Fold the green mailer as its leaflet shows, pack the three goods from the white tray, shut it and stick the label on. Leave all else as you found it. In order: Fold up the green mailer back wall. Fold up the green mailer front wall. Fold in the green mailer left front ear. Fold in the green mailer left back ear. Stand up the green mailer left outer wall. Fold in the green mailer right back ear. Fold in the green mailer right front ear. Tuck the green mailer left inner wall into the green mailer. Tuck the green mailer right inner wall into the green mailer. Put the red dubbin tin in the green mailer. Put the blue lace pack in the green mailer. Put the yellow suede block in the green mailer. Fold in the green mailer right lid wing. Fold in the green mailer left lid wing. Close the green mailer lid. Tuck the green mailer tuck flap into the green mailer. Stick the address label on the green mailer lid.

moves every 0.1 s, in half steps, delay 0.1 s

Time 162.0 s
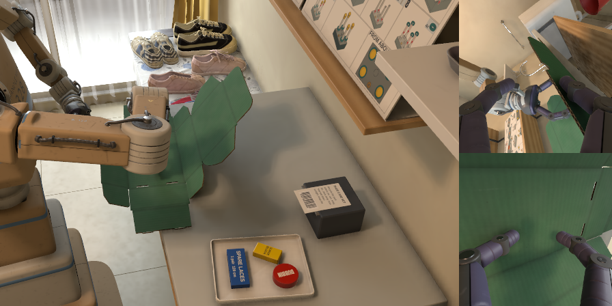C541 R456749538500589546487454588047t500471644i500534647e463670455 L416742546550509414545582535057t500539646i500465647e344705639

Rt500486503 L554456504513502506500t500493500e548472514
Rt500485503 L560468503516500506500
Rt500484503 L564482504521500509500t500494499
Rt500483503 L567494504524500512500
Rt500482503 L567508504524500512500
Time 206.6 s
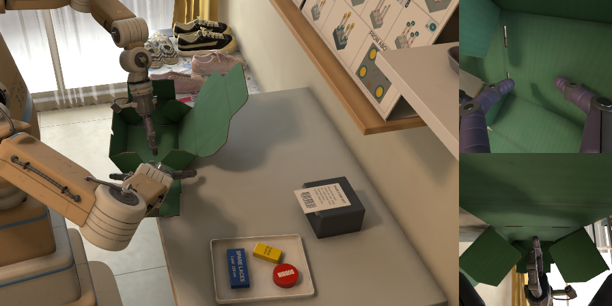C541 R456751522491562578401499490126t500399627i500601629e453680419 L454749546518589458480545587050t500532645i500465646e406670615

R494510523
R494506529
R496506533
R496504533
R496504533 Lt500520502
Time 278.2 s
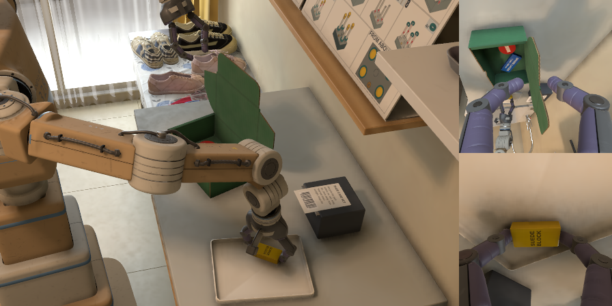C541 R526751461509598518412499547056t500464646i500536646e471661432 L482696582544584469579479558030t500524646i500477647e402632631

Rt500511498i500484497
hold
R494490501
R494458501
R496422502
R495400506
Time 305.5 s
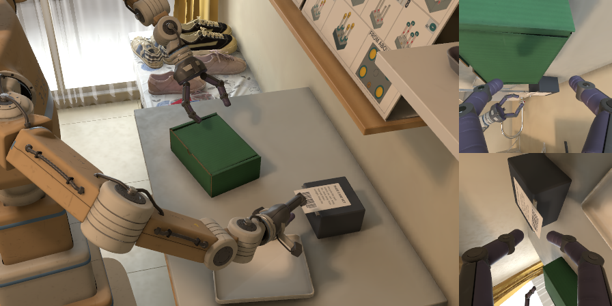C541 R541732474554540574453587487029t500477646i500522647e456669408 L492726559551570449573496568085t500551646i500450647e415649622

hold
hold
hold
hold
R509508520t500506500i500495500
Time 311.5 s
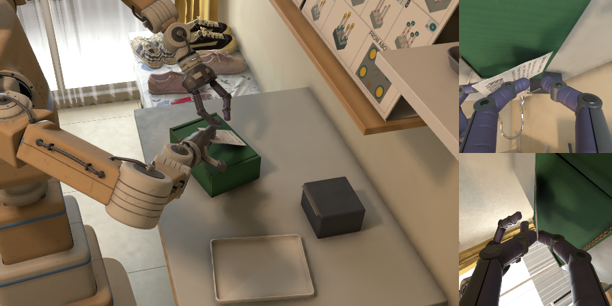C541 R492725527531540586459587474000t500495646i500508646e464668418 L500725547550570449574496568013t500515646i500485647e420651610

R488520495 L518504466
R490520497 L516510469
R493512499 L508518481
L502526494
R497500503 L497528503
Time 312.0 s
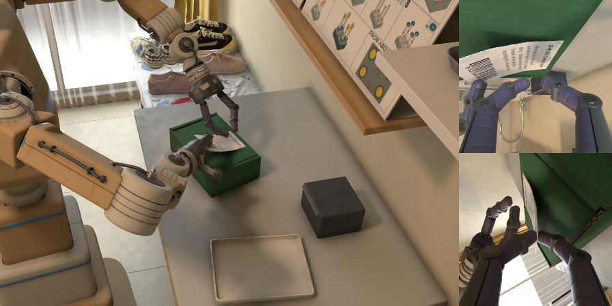C541 R490730525531540586459587474000t500495646i500508646e463670418 L504729540550570449574496568013t500515646i500485647e423657602

L496526502
R499498502 L496522502
R498498499 L496518502
L496516502
R497500500i500494498 L496516502
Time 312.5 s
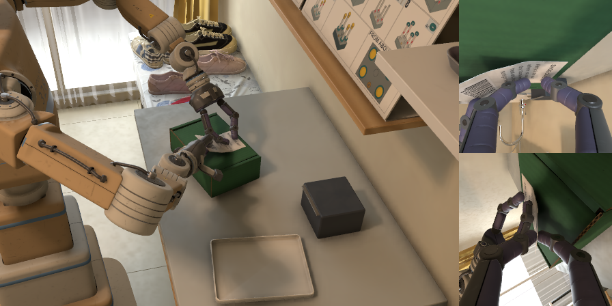C541 R490730526531540586459587474000t500495646i500508646e463671419 L504734540551569449574496568012t500515646i500486646e423660602

Rt500505498i500493497 L496516502
Ri500491496
R499496502t500503499i500495498 Lt500498500i500505499
Lt500494498i500510497
Lt500493498i500512496
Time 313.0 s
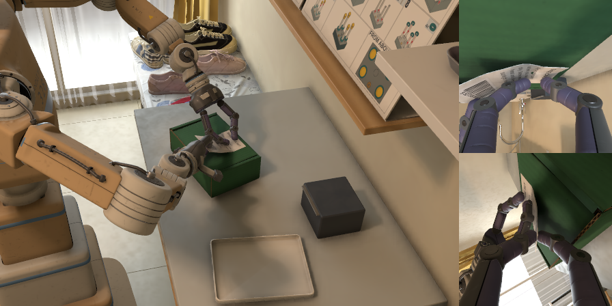C541 R490731526531540586459587474000t500495646i500508646e464671419 L504735540552568449573496568008t500513645i500489645e423661601

L493514502
Rt500502499i500497499 Lt500504502i500492503
R497492500t500501500i500499500 Lt500505503
R497490500t500498500i500502500 Lt500506503
Rt500495500i500504500 Lt500505503i500494502
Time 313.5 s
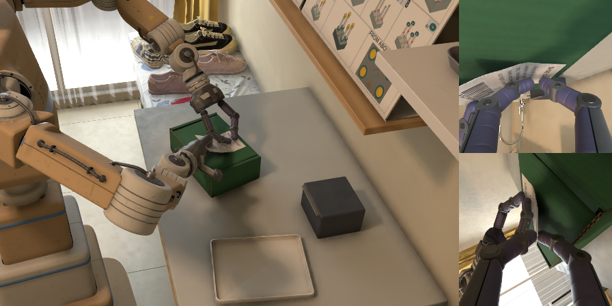C541 R490730526531540586459587474000t500494646i500509647e463670418 L504735541552568449573495568007t500513645i500490645e423661602

Rt500490500i500508500 Lt500505503i500494502
Ri500509500 L497498500500500500500t500506503i500494502
Rt500495500i500508499 Li500494502
L499498502i500495502
R497498500 Lt500504501
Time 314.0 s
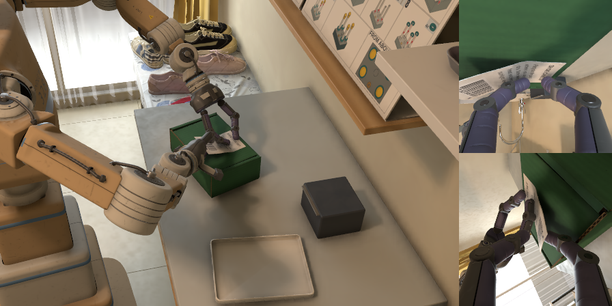C541 R491730526531540586459587474016t500485646i500518646e463670418 L505734540552568449573495568014t500516647i500485647e423661602

Li500498501
L496500502
L493508502500500503500t500501500i500499500
R496500499i500502501 L490516502502500504500
R494498498 L490520502
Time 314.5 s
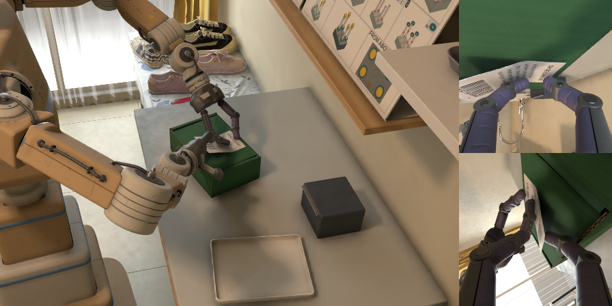C541 R490730526531540586459587474016t500485646i500517646e463670418 L505734540552568449573495568017t500518647i500485647e423661602

R494496498 Lt500499500i500499500
R491494498 L489520504501500506500
R490492497 Lt500498500
R490494497 Lt500498500i500500501
R490494497i500499500 Lt500498500
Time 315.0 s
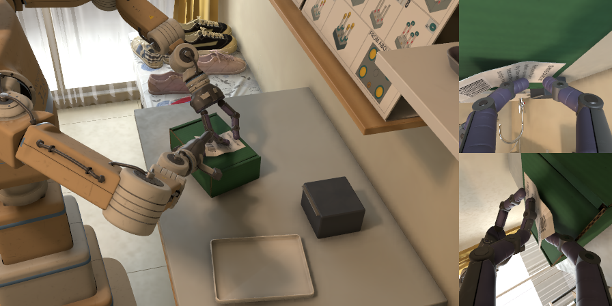C541 R490729525531540586459588474019t500485646i500520648e463670418 L505734540552568448573495568017t500517646i500484647e423661602

R490494497i500498499 Lt500497500i500501501
R490494497i500497499
Ri500496499 Li500501500
R497498500 Lt500495499i500501500
R497496500
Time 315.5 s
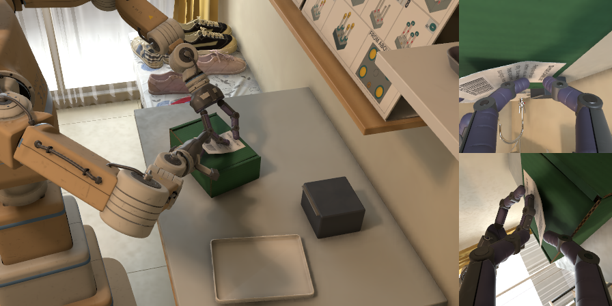C541 R488729524531540586459587474015t500485646i500516647e463670417 L505734540552568448573495568016t500517647i500484647e423662602

R496496499 L490520502t500495499
R496496499 Lt500495499i500502500
R496496499 Lt500494499
R496496499 Lt500494498i500503500
R494496501
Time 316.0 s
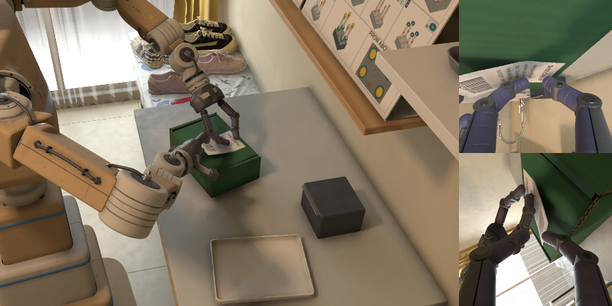C541 R488728524531540586459587474014t500485646i500516647e462670416 L505734541552568448573495568016t500517647i500484647e423662602

R494496501 Lt500494498
R494496501
R496496499 Li500502500
hold
hold
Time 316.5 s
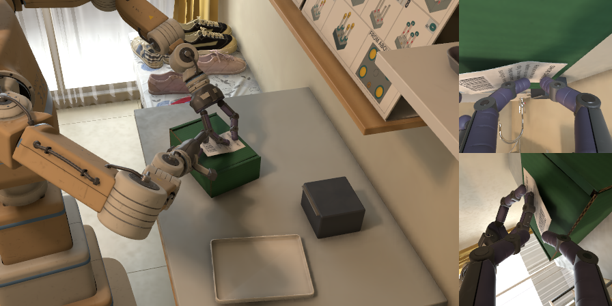C541 R487728523531540586459587474014t500485646i500516647e462670415 L504734540552568448573496568011t500514646i500486647e423662602

R496498502 L497498500500500500500
Lt500498499
L499498502
Lt500503501
Li500499500
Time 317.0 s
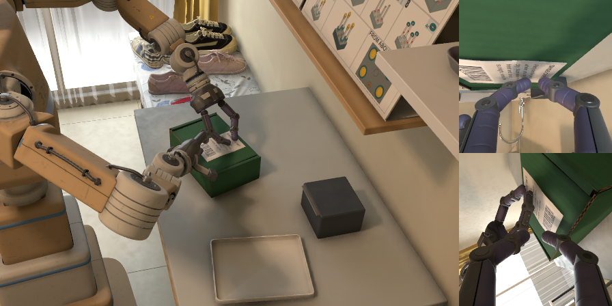C541 R487728524531540586459587474014t500485646i500516647e462670415 L505734540552568448573496568008t500512645i500487646e423662602

R497496500 L496496502t500503501
hold
hold
Lt500502500i500499500
Rt500497500i500502500 Lt500504500i500497500
R489492491 Lt500505500
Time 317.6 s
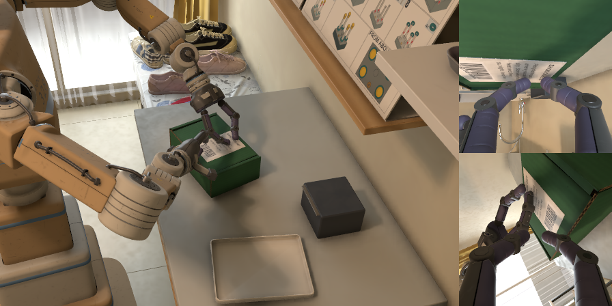C541 R487728524531540586459587474015t500485646i500516647e462670415 L505734540552568448573496568013t500515646i500486646e423661602

R478486476 Lt500503500
R486478454e464494452 L494494501502500501500
R504472436i500501500e452486439 L490492502503500503500t500499500
R527468426 L480488496
R544464428 L466484488
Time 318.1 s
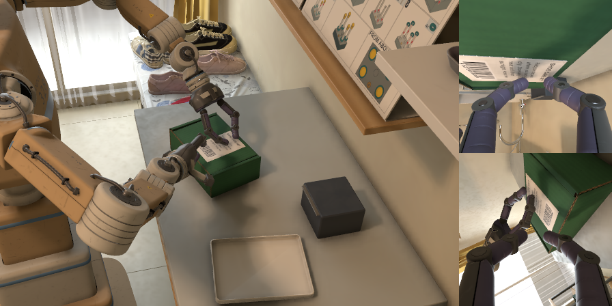C541 R487723511531540586459587474020t500482646i500518647e452667403 L503733540551570449573496568018t500518646i500483646e423660602

R554462428 L458488481
R557462428 L460496480
R556462429 L470512486
R556462429 L485526493
R556462429 L493526499
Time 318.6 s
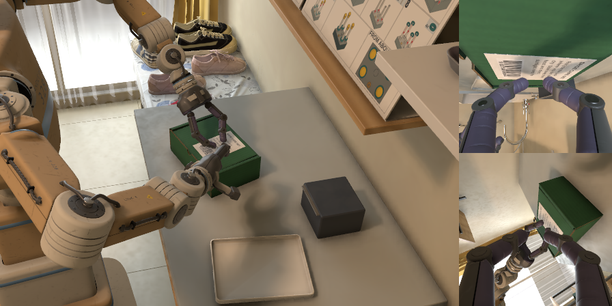C541 R502714492531540586459588474020t500482646i500518647e443662395 L496735536551569449573496568017t500517646i500484646e422659605

R555464431
R541474451 L495502503i500499501
R518486478 L495486503t500500501
L481482495i500498501
L461486481
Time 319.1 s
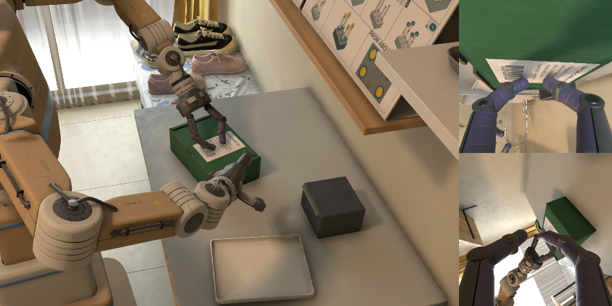C541 R511709482531540586459587474020t500482646i500518647e441661394 L495733535551569449573496568018t500518646i500483647e422658606

L463506479
L481522489e503514490
L494524498i500501500e504512485
R499498502 Le503508490
L497502503
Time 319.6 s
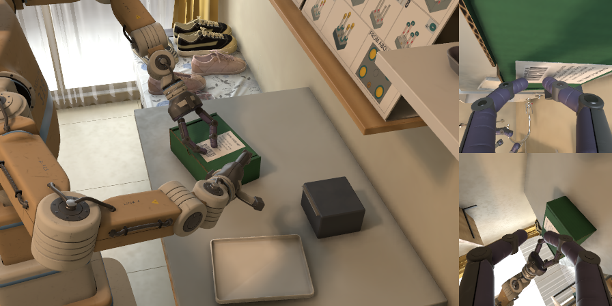C541 R510709482531540586459588474020t500482646i500518647e441661394 L490735532552569449573496568018t500517646i500483646e422658605

L496488505
L492472516
L484456531
L482464532
L490480518
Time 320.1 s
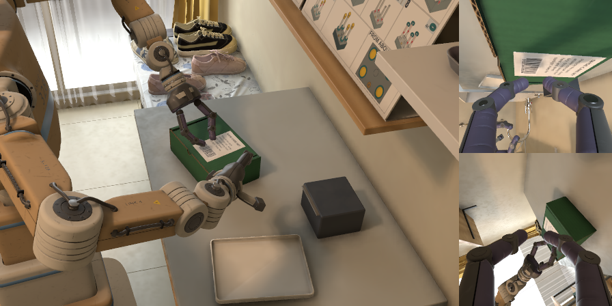C541 R510709482531540586459587474020t500482646i500518647e441661394 L489730536551569449573496568017t500517646i500484647e421654609

L497494503i500499500
hold
hold
hold
hold
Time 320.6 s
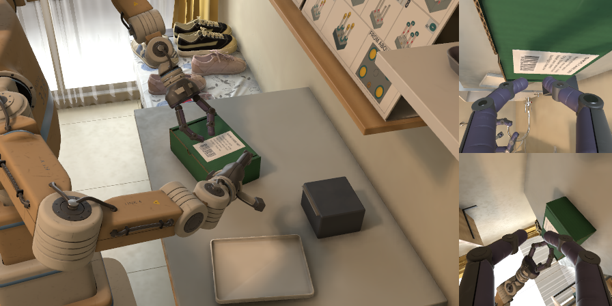C541 R510709482531540586459587474020t500482646i500518647e441661394 L488729537551570449573496568018t500517646i500483647e420653611

R496496502
R496496502 L496498502
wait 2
L472478537t500502500i500499500
L449460574t500511500i500489500
L437450598e445452592
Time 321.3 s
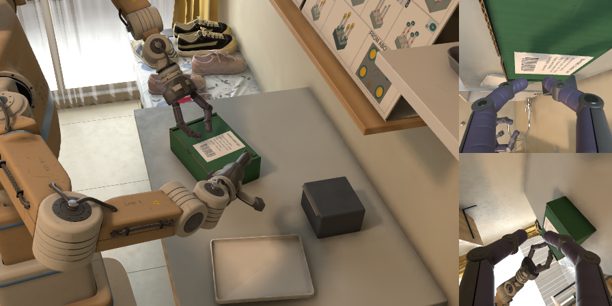C541 R510709482531540586459587474020t500482646i500518647e441661394 L484725544551569449573496568023t500520646i500481647e416649618

L435452597
L437452591
L436450593
L438452594e414466572
L440456588
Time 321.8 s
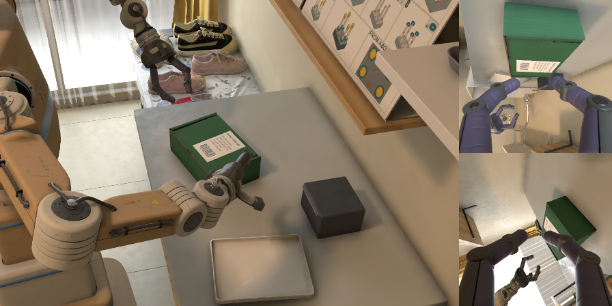C541 R510709482531540586459587474020t500482646i500518647e441661394 L470715565551569449573496568040t500528646i500472647e402641636

L460470558
L484488523
L496496505
hold
hold
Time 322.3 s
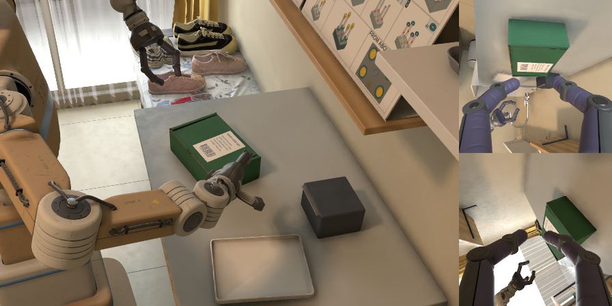C541 R510709482531540586459587474020t500482646i500518647e441661394 L463710574551570449573496568040t500528646i500472647e389637645

hold
hold
hold
hold
hold
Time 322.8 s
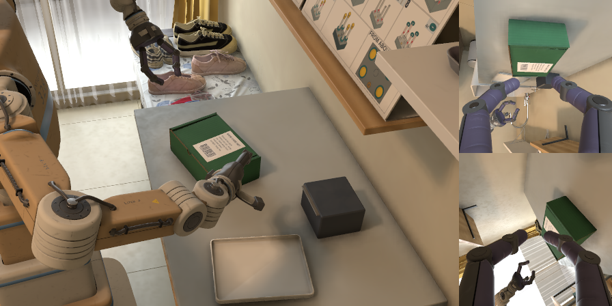C541 R510709482531540586459587474020t500482646i500518647e441661394 L463710575551570449573496568040t500528646i500472647e389637645

hold
hold
hold
hold
hold
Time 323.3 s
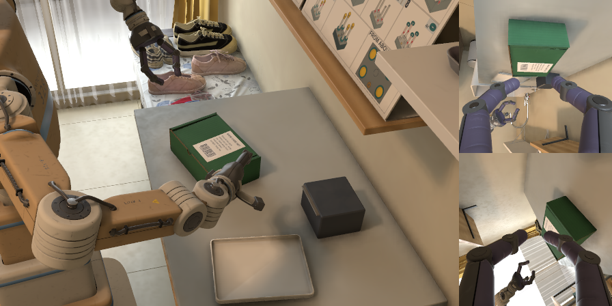C541 R510709482531540586459587474020t500482646i500518647e441661394 L463710575551570449573496568040t500528646i500472647e389637645

done
